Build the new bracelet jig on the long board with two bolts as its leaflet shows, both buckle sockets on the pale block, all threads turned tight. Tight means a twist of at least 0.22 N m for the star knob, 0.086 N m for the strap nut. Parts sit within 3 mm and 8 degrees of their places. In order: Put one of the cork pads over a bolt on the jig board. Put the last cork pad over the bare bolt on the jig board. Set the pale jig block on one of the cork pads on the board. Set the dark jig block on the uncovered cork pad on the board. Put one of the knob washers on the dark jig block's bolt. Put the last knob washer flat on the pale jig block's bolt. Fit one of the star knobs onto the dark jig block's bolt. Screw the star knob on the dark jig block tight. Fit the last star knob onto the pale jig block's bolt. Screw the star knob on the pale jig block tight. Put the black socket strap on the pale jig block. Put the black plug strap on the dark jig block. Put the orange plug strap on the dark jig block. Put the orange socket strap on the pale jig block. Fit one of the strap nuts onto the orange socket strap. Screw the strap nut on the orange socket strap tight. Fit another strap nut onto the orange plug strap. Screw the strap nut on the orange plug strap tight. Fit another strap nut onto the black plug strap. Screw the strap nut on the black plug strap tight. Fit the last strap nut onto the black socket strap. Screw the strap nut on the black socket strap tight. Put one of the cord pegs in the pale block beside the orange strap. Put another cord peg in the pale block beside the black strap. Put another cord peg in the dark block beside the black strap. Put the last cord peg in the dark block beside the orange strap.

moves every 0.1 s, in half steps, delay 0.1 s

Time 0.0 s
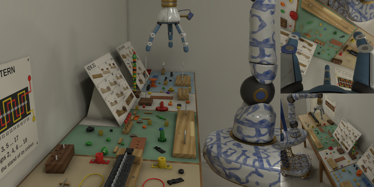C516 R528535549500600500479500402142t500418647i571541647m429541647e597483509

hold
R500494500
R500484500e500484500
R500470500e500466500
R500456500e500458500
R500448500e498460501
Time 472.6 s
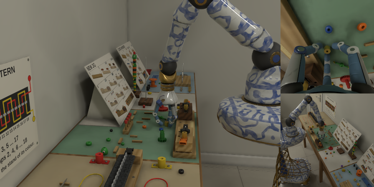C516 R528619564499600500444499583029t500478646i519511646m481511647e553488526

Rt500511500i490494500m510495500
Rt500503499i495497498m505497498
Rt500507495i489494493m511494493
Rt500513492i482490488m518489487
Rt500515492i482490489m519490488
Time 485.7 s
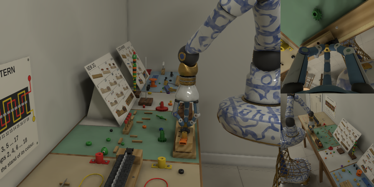C516 R542601518500600500596500529012t500485646i512507645m488507645e587482480

hold
R501498502502496499500t500506497i493496496m507496496
R501496502502492499500t500501500i500499500m501500500
R500492500500482500500t500499500i501500500m499501500
R500490500500470500500t500499500i502501500m499501500
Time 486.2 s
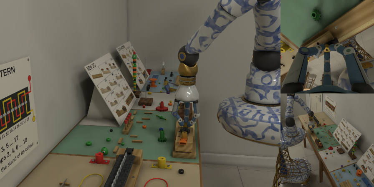C516 R542601519500600501595500532015t500484647i512507646m486507646e588481481

R501492502499448498500t500498499m499501499e501484517
R500498500499424498500i502501500e496482524
R500500500500404500500t500498500m499501500
R500498500500392500500i502501500m498501500
R500498500500388500500t500498501i502501501m498501501
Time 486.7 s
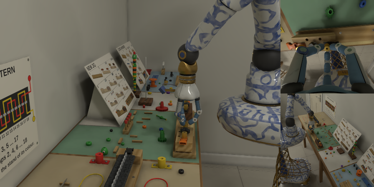C516 R542600519500600500553500585019t500482646i515508646m485509645e587475490

R500500500500388500500i502501501m498501501
R500500500499388498500i502501501e492482539
R500498500499388498500
R500500500500386500500
R501500502500386500500
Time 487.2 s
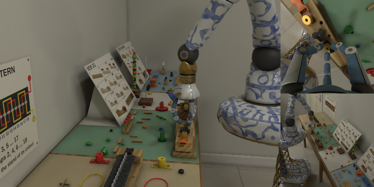C516 R542600519500600500449500586023t500480647i517509647m483510646e585470502

R500498500499388498500
R500498500499388498500e495492531
R500500500500388500500
R500500500500386500500
R500498500499386498500
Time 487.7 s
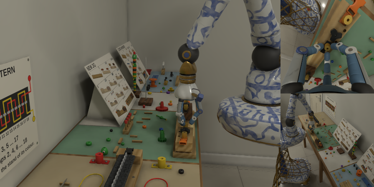C516 R542600519500600501400500495023t500480647i517510647m483510646e584467511

R500500500499386498500
R500500500500388500500
R500500500500388500500e497496521
R500500500500388500500
R500500500500388500500
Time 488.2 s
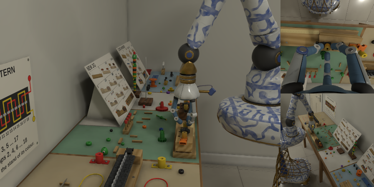C516 R542600519500600500459500409023t500480647i517510647m483510646e583466519

R500498500499386498500
R500500500499386498500
R500506500500388500500
R502510499500394500500e487504515
R502506499500436500500
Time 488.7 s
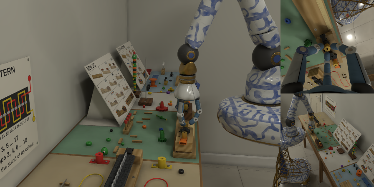C516 R542600519500600500562500421023t500480647i517510647m483510646e580467525

R500502500
hold
Rm499501501
Rt500503500i497499500m501499501
Rt500505500i496498500m503498500
R500500500500506500500t500505500i495498500m504498500
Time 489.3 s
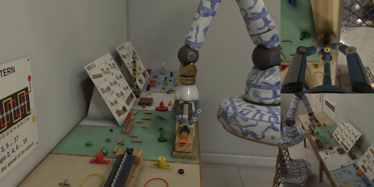C516 R542601519500600500575500434021t500482647i516509647m484509647e580467526

R500500500500514500500t500503499i496497498m505497498
R500500500500526500500t500507496i491495495m510495495
R500500500500550500500t500512493i486492491m515491491
R500498500500574500500i486492492
R500498500500594500500i486492492
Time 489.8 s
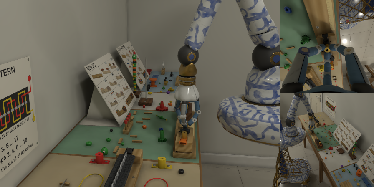C516 R542601519500600500552500414013t500486646i513507646m488507646e580467523

R501498502500608500500
R501498502500612500500
R500498500500612500500m514491492e507502468
R500498500500614500500
R500498500500614500500
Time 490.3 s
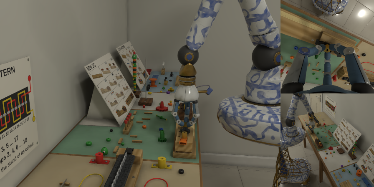C516 R542601519500600500451500413012t500486645i512507646m488507646e581467516

R501498502500612500500
R501498502500614500500
R503498501502612499500i485493492m513490492
R500498500500614500500e508508461
R500498500500612500500
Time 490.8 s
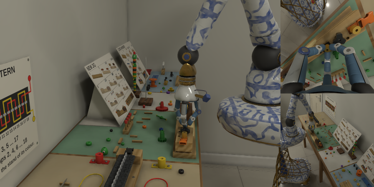C516 R542601519500600500400500503012t500486645i513507646m488507646e583469507

R501498502500612500500
R501500502501612502500
R503498501501614502500
R503498501500614500500e509518454
R501500502500614500500
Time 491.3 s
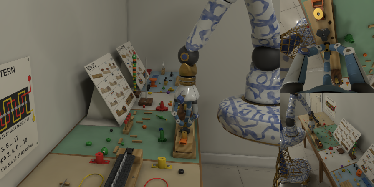C516 R542601519500600500457500590012t500486646i512507646m488507646e584472497

R500498500500614500500
R501498502500612500500
R501500502500614500500
R500500500502612499500e510530451
R500498500502614499500
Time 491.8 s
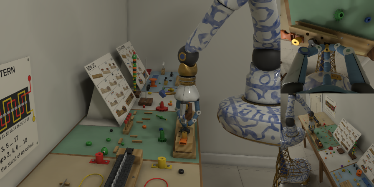C516 R542601519500600500561500579012t500485646i512507646m488506646e586479485

R500498500501608502500
R501500502501566502500
R501498502500520500500t500511495i487492492m515491491
hold
R500498500500500500500
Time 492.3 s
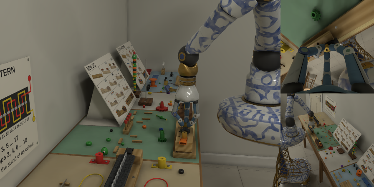C516 R542601519500600500596500529012t500485646i512507646m487506646e587483480

hold
hold
R499498503500498500500t500509496i490494494m511493493
R499496503500494500500t500503499i497498498m504498498
R500492500500484500500t500499500i501500500m500501500e504494500
R500490500500470500500t500499500i501500500m499501500e507490505
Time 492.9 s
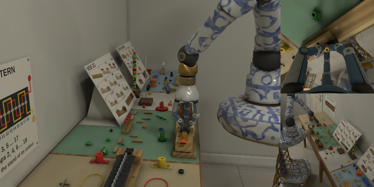C516 R542601519500600500595500532014t500484646i512507646m486506646e588482480

R500492500500448500500t500498500i502501500e502482519
R500496500500426500500t500497500i502501500m498501500e499478529
R500500500500406500500t500498500
R501500502500394500500i503502500m497502500
R501498502499392498500t500499500m498502500
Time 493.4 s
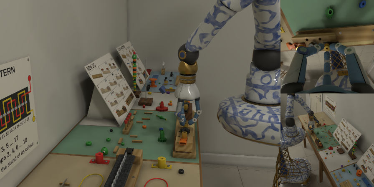C516 R542600519500600500554500584019t500481646i515508646m485508646e587476489

R500498500499390498500
R499500498500388500500e496482537
R500500500500390500500
R500498500500390500500i501500501
R500498500500388500500
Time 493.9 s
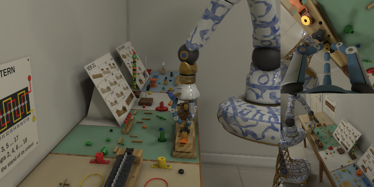C516 R542600519500600500452500588023t500481646i517510646m483509646e586470500

R502500499499390498500
R500500500499388498500
R498500501500388500500e493492528
R500500500500390500500
R502500499499390498500
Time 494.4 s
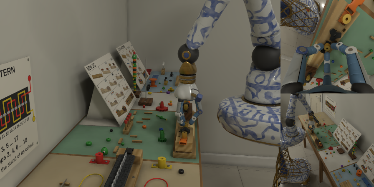C516 R542600519500600500400500499024t500481646i518510647m483509646e584468510

R500498500499390498500
R500498500500390500500
R500500500500390500500
R500500500500390500500
R500500500500390500500e496498520
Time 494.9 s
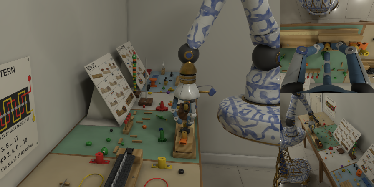C516 R542600519500600500453500412024t500481646i518510647m483509646e582466518

R502504499500390500500
R502510499500398500500
R498508501500436500500
hold
hold
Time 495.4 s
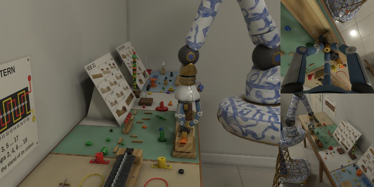C516 R542601519500600500533500405024t500481646i518510647m483509646e580467522

hold
Rt500502500i497499500m502499500
R501500502500506500500t500504500i495498500m504498500
R503500501500516500500t500504500i495498500m504498500
R502500499500526500500t500501500i498499499m501500500
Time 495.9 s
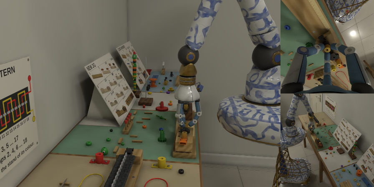C516 R542601519500600500527500404017t500484646i514508647m485508647e580467522

R500498500500548500500t500504498i494496497m506497497
R500500500500574500500t500507496i490494494m510494494
R500500500500594500500t500510496i487493493m513492493
R498498501500606500500t500510496i486493492m514491492e505504469
R498498501500610500500t500510495i485493491m515490491
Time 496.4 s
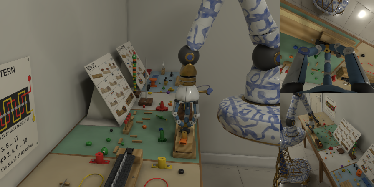C516 R542601519500600500454500411013t500486646i513506646m488509646e581467516

R500500500500610500500i484493491
R501500502500612500500i484494491m513490492
R501498502500610500500
R501498502500612500500m513489492
R501500502500612500500e509510463
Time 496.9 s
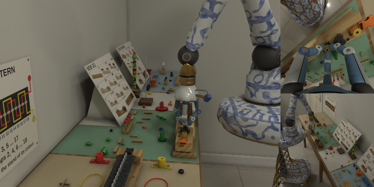C516 R542601518500600500400500498013t500486645i513506646m488508646e582469509

R501500502500610500500
R501498502501610502500
R501498502500610500500
R501500502500612500500
R503500501502610499500i483495491m512490492e506518453
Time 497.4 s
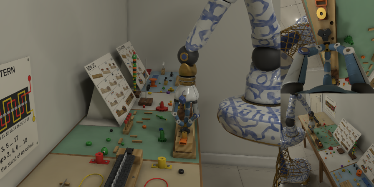C516 R542601519500600500451500587012t500485645i513506646m488508646e584472499

R503498501502612499500
R501500502501612502500
R501500502501612502500e510524455
R503498501500612500500
R502500499500612500500t500511495i486493492
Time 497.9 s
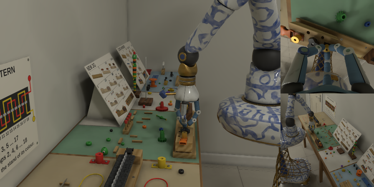C516 R542601519500600500554500584012t500485646i511507645m488507646e586478486

R500500500500610500500e507532455
R500498500500602500500
R500500500500564500500
R500500500500522500500
hold
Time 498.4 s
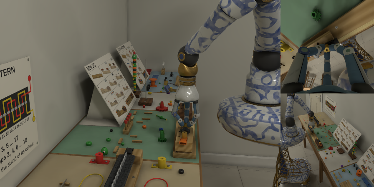C516 R542601519500600499596500528012t500485646i511507645m488507646e587484479

hold
R500498500502496499500t500508496i490494494m510493494
R500496500500494500500t500503499i496498498m503498498
R500492500500484500500t500499500i501500500m499500500
R500490500500470500500t500499500i501501500m499500500
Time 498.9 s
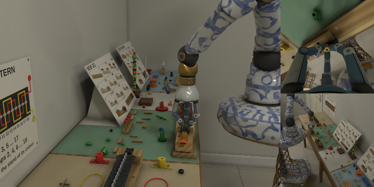C516 R542601519500600500594500535015t500484646i512508646m486508646e588483479

R500492500500448500500t500498500i502501500m499501500
R501498502500426500500t500498500m499501500
R500500500500408500500i503501500m498501500e495476531
R500498500500398500500t500499500i503501500m498501500
R500498500500392500500t500499500m498501500
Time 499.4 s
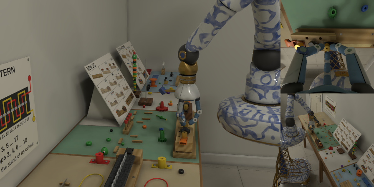C516 R542600518500600500546500589019t500482646i515509646m485509646e587477487

R501500502500390500500i502501501
R500500500500390500500t500499501i502501501
R500498500499390498500m499501501e493484537
R500498500499390498500
R500500500500390500500
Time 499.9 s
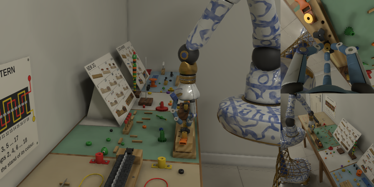C516 R542600519500600500444500583024t500480647i517510647m483510647e585471499

R498500501500394500500
R500500500500392500500
R500498500500392500500
R500498500499392498500e495494527
R500500500499390498500
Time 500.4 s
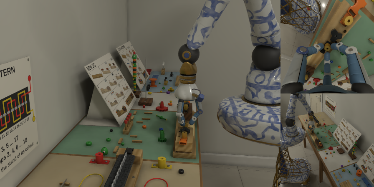C516 R542600519500600500400500493024t500480647i517510647m483510647e584468509

R500500500500392500500
R500500500500392500500
R500500500500390500500
R500498500500392500500
R500498500500394500500
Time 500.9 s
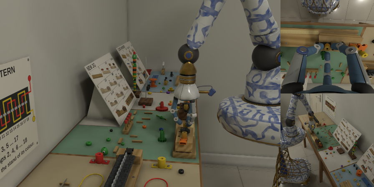C516 R542600519500600500457500410024t500480647i517510647m483510647e582466517

R500500500500392500500e495498518
R500500500500390500500
R502500499500390500500
R500500500500390500500
R500500500500394500500
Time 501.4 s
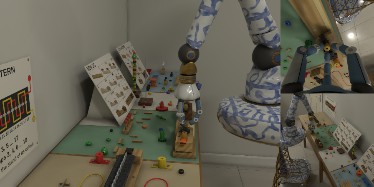C516 R542600519500600500557500418024t500480647i517510647m483510647e581466524

R500500500500392500500
R500504500500392500500
R500510500500398500500
R500508500500438500500
R500502500500480500500
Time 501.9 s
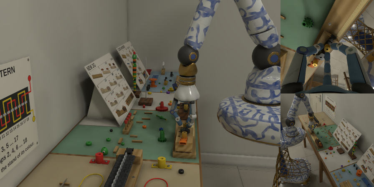C516 R542601519500600500600500493024t500480647i517510647m483510647e578467530

hold
hold
R500500500500502500500t500504500i498498500m503498500
R501500502500506500500t500506500i496497500m505497500
R501498502500514500500
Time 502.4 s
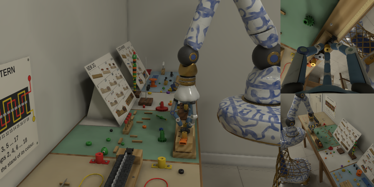C516 R542601519500600500600500493019t500483647i516509647m485509647e578467530

R500498500500526500500t500503499i497499499m503498499
R500500500500550500500t500502499i498499500
R500500500500574500500i497499500m502498499
R502500499500592500500t500502499
R503500501500604500500m502498499e506500471
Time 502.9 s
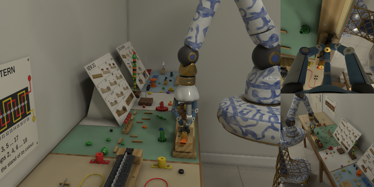C516 R542601519500600500581500441015t500484647i514508647m487508647e579467527

R501500502500610500500t500503499i497499499
R500500500500610500500i497499499m503498499
R500500500500608500500
R500500500500610500500
R500500500500608500500t500504498i497498498
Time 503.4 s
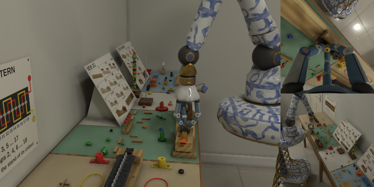C516 R542601519500600500487500401015t500485647i513508647m487508647e581467519

R500500500500608500500i496498498m504498498
R500500500500610500500m504497498e506506466
R500500500500608500500i496498498
R500500500500610500500
R501500502500610500500m504497498
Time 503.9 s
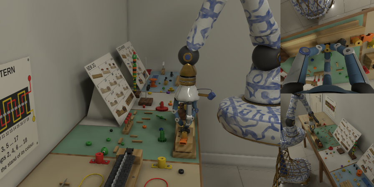C516 R542601519500600500408500462014t500485647i513508647m487508647e582468511

R501500502500610500500t500504498
R500500500500608500500i495497497m504496498
R500500500500608500500m504496498e506512462
R501500502500608500500
R501500502500608500500t500505498i494497497
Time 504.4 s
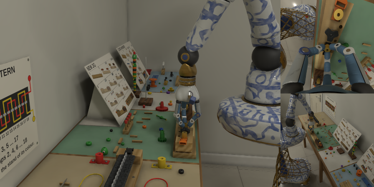C516 R542601519500600500421500561014t500485647i513507647m487508647e583471502

R501500502500610500500
R500498500500610500500m504496497e508518456
R500500500501610502500
R501500502503608501500i493498497
R501500502500608500500t500506498m505496498
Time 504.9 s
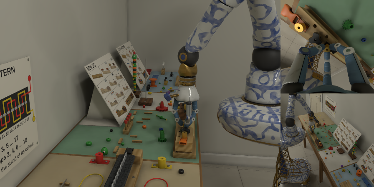C516 R542601519500600500515500599014t500485647i513507647m487507646e585476491

R501500502500610500500m505497498e507526455
R501498502500608500500
R500500500500608500500t500507497
R501500502500602500500m506497497
R501500502502562499500i494497498
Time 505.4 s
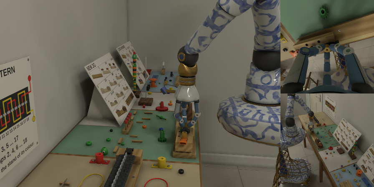C516 R542601519500600499593500538014t500485647i512508646m487507647e587483480

R501500502502520499500t500507497
Rm507497497
Ri494496497
Rt500504497i496498497m505498497
R501498502500498500500t500500497i500500497m501500497
R501496502500494500500t500499497i501500498
R500492500500484500500t500499498i502501499m500501498e505496502
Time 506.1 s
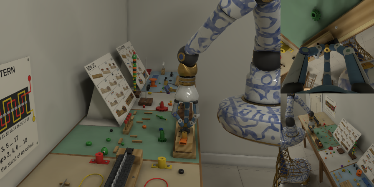C516 R542601519500600500595500530015t500484646i512508645m486508646e587483479

R500490500500470500500t500499499i503501500m500501499e507490505
R500494500500446500500t500498500i504502501m499501499e502482519
R500498500500426500500t500497502m497502502
R500500500500408500500i502501501
R500500500500396500500t500498502m497501502
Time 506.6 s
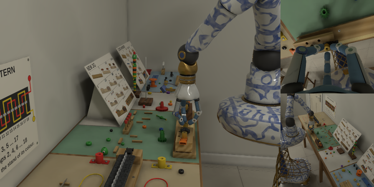C516 R542600519500600500570500571021t500481645i516509646m485509645e587478485

R501500502500392500500e495476540
R500498500499392498500
R500498500499392498500
R500500500500390500500
R500500500500392500500
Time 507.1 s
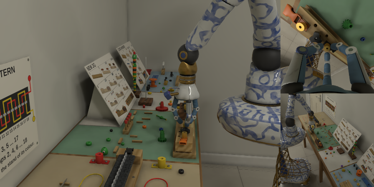C516 R542600519500600500474500596024t500480647i517510646m483510646e586472497

R500498500500390500500e494486534
R500498500499392498500
R502500499499392498500
R500500500500390500500
R500500500500392500500
